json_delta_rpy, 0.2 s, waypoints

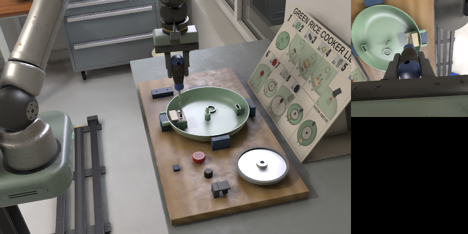R 477 8 217, -1 2 -100, -100 7 1, 33. Camera 349 -932 778, 9 79 -60, 98 -17 -7

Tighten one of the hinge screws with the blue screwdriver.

{"arm": {"position": {"x": 0.4, "y": -0.6, "z": -1.5}, "rotation": {"roll": -0.8, "pitch": 0.0, "yaw": -27.0}, "grip": 0.01}}
